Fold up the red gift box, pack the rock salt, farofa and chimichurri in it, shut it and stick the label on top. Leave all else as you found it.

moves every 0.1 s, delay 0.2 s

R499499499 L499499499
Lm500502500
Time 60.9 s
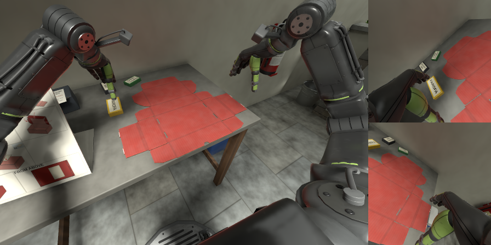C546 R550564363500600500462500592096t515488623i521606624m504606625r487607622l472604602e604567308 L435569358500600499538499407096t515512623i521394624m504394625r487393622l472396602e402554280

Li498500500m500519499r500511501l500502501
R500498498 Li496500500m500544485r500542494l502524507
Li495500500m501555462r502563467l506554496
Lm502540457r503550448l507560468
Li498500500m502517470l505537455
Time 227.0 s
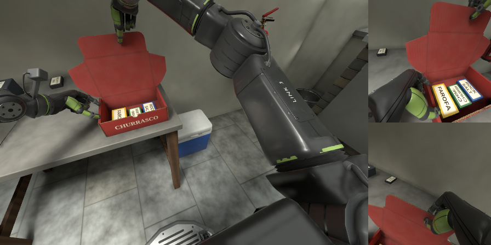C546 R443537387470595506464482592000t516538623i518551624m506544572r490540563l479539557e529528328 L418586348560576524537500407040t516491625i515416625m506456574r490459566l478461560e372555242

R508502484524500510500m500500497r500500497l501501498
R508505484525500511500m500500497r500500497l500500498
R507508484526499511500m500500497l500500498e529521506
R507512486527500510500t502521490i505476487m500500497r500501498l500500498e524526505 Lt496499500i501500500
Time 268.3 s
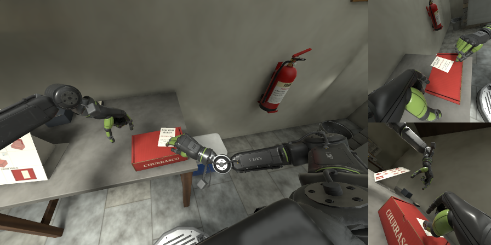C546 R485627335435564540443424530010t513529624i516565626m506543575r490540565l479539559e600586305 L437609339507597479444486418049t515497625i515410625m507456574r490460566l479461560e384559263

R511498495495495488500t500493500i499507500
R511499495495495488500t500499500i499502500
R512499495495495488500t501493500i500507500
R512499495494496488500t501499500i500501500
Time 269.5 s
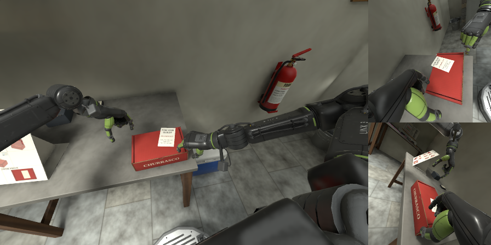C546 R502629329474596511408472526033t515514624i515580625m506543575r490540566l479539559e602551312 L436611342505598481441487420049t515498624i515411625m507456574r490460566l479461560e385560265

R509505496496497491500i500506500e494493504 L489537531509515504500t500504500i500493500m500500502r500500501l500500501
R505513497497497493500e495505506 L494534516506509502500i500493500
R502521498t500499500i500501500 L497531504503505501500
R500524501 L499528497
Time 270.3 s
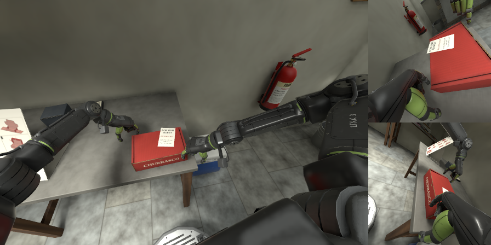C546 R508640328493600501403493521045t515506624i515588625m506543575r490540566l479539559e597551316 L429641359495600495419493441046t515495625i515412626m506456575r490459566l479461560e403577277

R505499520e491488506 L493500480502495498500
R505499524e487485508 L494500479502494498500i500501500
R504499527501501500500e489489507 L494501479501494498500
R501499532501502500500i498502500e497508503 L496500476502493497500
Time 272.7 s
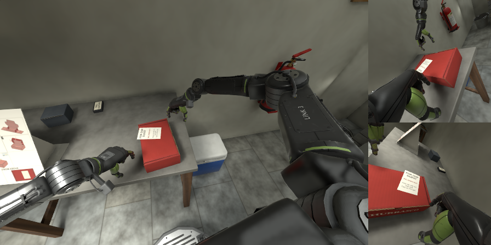C546 R488622378501600491406504535048t515504624i515591626m506543575r490540566l479539559e566546331 L439630318506598519462520410034t515488625i515421626m506456573r490459564l479461559e373581232

R499492486 L499501517516496497500t500499500i500502500e508520493
R501499497 L500501517515496497500t500496500
L500500518516496498500t500496500i500505500
R501499499500500500500 L500501517516496498500t500498500i500502500
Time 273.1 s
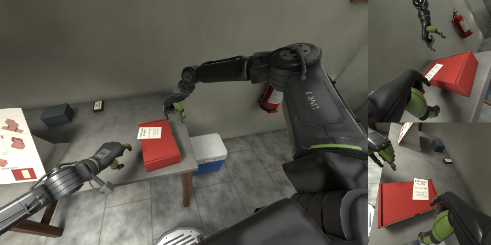C546 R488615367513596475412522542049t515503624i515591626m506543575r490540566l479539559e563539331 L438629326509591541469542415035t515488625i515420626m506456574r490460566l479461560e376590229

L499500516516496497500t500496500i500505500
L499500517516495497500t500496500
L499501517516495497500t500496500i500506500
L500501518516496497500t499496500
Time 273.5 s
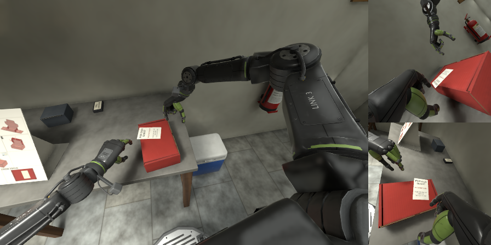C546 R488615366513596475412523542049t515503624i515591626m506543575r490540566l479539559e563539331 L437630335510578562476562425028t516484625i515425626m506456574r490460566l479461560e385605224

L499501517515496498500t499495500
L499501511510496499500t500498500i500502500
Lt500493498i500509498m500500498r500500498l500500499
L500499499502500500500t500498500i499501500m499500500r499500500l501500500
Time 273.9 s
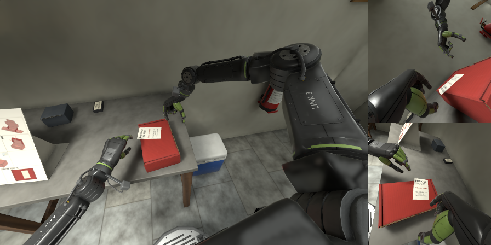C546 R488615367513596475412523542049t515503624i515591626m506543575r490540566l479539559e563539331 L437630343508563577483577439021t515479625i516429626m506456574r490460566l479461560e402620221

Lm500500501
Lm500500501r500500501
hold
hold
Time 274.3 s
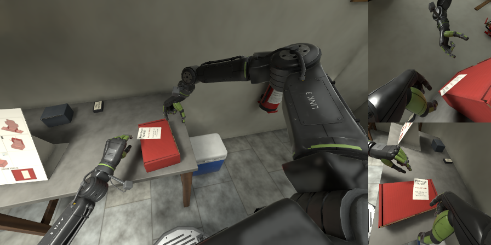C546 R488615367513596475412522542049t515503624i515591626m506543575r490540566l479539559e563539331 L437630343508561579483579441017t515476624i515432625m506456574r490460566l479461559e403622220

hold
R500500498
hold
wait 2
L505509507506501498500t500498500i500501500
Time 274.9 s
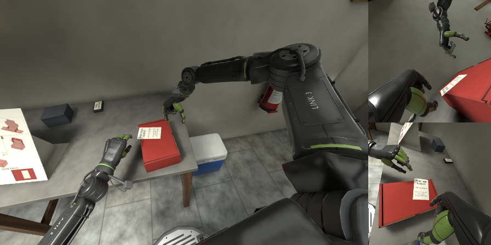C546 R488615366513596475412523541049t515503624i515591626m506543575r490540566l479539559e563539331 L437630344508561579483579441018t515477625i515431626m506456574r490460566l479461560e403622220

L509519514511502497500
L510522514509501497500
L508513513505500498500
L505505512503500499500
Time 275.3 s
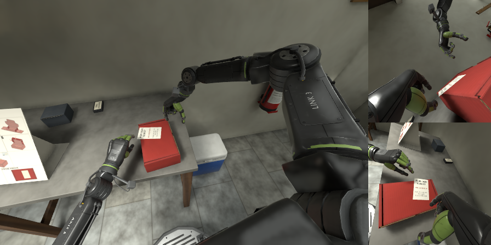C546 R488615366513596475412523542049t515503624i515591626m506543575r490540566l479539559e563539331 L439635348511553584485585449016t515475625i515431626m506456574r490460566l479461560e423631222

L503500510501500500500
L502499506
hold
hold
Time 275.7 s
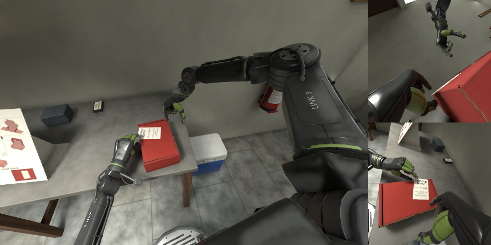C546 R488615366513596475412522542049t515503624i515591626m506543575r490540566l479539559e563539331 L441637353512549586485587452016t515475625i515431626m506456574r490460566l479461560e429631226

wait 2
L499499499
L498499499
L498499499
hold
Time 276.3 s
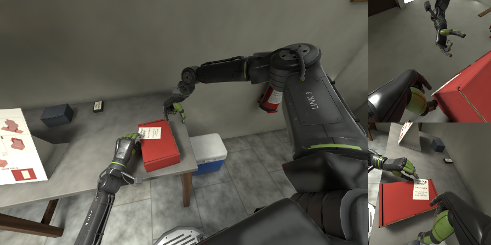C546 R488615366513596475412522541049t515503624i515591626m506543575r490540566l479539559e563539331 L442637353512550586485587452016t515475625i515431626m506456574r490460566l479461560e429631226

hold
L500499500t500496499i500505499r500500499
L500499502t501493498i501507498m500500497r500500497l500500498
L500499503t500498499i500503499m499500500r500500499l499500500
L500498503t500496499i500504499m500500499r500500499l500500499
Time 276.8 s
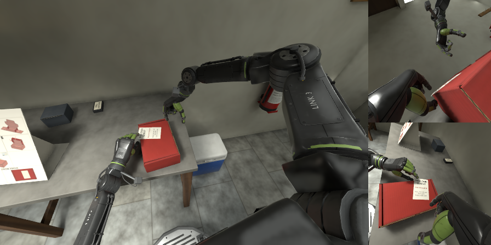C546 R488615366513596475412522542049t515503624i515591626m506543575r490540566l479539559e563539331 L441638354512550586485586452013t515473624i515434625m506456574r490460566l479461560e429631227

Lt500496500i500504500m500500497r500500497l500500497
Ll501499497
Lt500502501i500498501m500500502r500500502l500500502
Lt500500501i500501500r500500503l500500503
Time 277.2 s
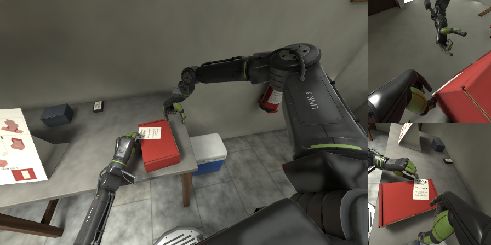C546 R488615366513596475412522542049t515503624i515591626m506543575r490540566l479539559e563539331 L441637355512550586485587452006t515468623i516439624m506456572r490460564l479461558e429631228

Lt500499501i500502501r500500503
Lt500497501
Lt499496500i500503500m500500501r500500501
Lt499495500i500505500
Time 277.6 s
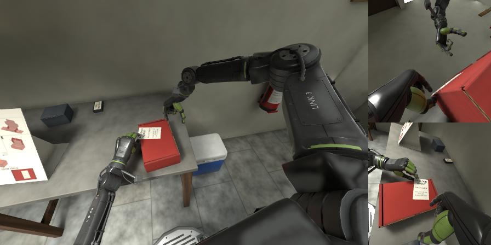C546 R488615366513596475412522541049t515503624i515591626m506543575r490540566l479539559e563539331 L441637355512550586485587452004t515467624i516440625m506457574r490460565l478461559e429631228

Lt500495500
Lt500500499i500505500
Lt500498500i500504500
Lt501495498i501505498m500500499r500500499
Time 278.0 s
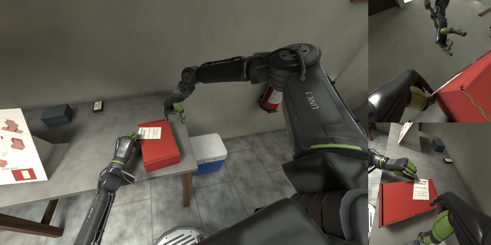C546 R488615366513596475412522542049t515503624i515591626m506543575r490540566l479539559e563539331 L441637355512550586485586452000t515463625i516444626m506457574r490460566l478461559e429631228

Lt501492498i501506497m500500497r500500497l501500497
hold
Lt500493498i501507497m500500497r500500497
Li501508498m500500497r500500497l500500498
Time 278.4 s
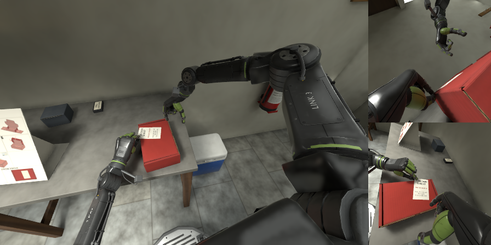C546 R488615366513596475412522542049t515503624i515591626m506543575r490540566l479539559e563539331 L441637355512550586485587452000t515460624i516447625m506457572r490460564l479460558e429631228

L500498499m500500497r500500497l500500498
L500496499m500500497r500500497l500500498
L500494499i501507497m500500497l500499498
L500493499
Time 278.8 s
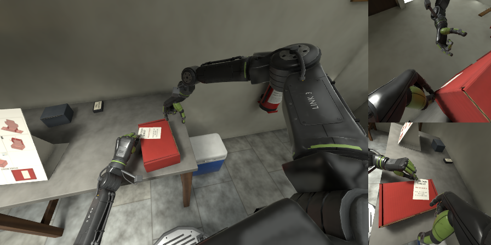C546 R488615366513596475412522541049t515503624i515591626m506543575r490540566l479539559e563539331 L441637355512550586485587452000t515460624i516447626m506456569r490460561l479460555e429631228

L500491498m500499497r500499499l500499498
L501489498
L500491498
L500494499r499499499
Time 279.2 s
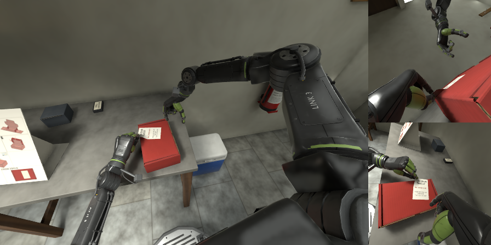C546 R488615366513596475412523541049t515503624i515591626m506543575r490540566l479539559e563539331 L441634355511550586486586452000t515460624i517448625m506456565r490460559l478459553e426630227

hold
hold
hold
R496520486
